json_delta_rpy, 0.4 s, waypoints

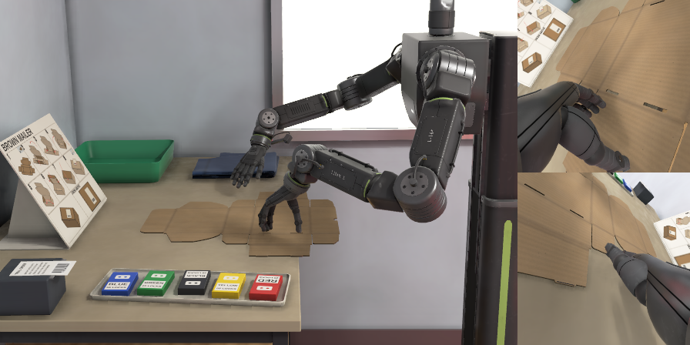R 537 -289 822, 0 0 -100, 48 88 0, 25, tips 47 87 63, 22 121 82, 4 129 86, -15 122 82, -34 103 71. L 452 168 837, -7 5 -100, -87 48 8, 70, tips 12 2 104, 18 -80 106, 3 -81 105, -11 -81 102, -23 -79 90. Base. Camera 437 1910 1425, 4 -97 -25, -100 -4 -2

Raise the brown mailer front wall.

{"right": {"position": {"x": 36.2, "y": 14.5, "z": -30.6}, "rotation": {"roll": 14.3, "pitch": -7.6, "yaw": -6.0}, "grip": 0.30, "thumb": {"thumb_x": 0.3, "thumb_y": -0.1, "thumb_z": 0.3}, "index": {"index_x": 0.9, "index_y": 1.6, "index_z": -1.5}, "middle": {"middle_x": -0.4, "middle_y": 0.4, "middle_z": -1.0}, "ring": {"ring_x": -0.1, "ring_y": -0.6, "ring_z": 0.3}, "little": {"little_x": 0.1, "little_y": -0.2, "little_z": 0.8}}, "left": {"position": {"x": -51.3, "y": -80.0, "z": -3.9}, "rotation": {"roll": -2.1, "pitch": -3.0, "yaw": 14.5}, "grip": 1.00, "thumb": {"thumb_x": 0.0, "thumb_y": 6.5, "thumb_z": -0.4}, "index": {"index_x": 0.0, "index_y": -7.5, "index_z": -0.5}, "middle": {"middle_x": -0.1, "middle_y": -6.8, "middle_z": 0.1}, "ring": {"ring_x": 0.0, "ring_y": -7.0, "ring_z": 0.1}, "little": {"little_x": -0.8, "little_y": -6.4, "little_z": -3.2}}, "base": {"forward": 0.0, "left": 0.2, "turn_left": 0.0}}
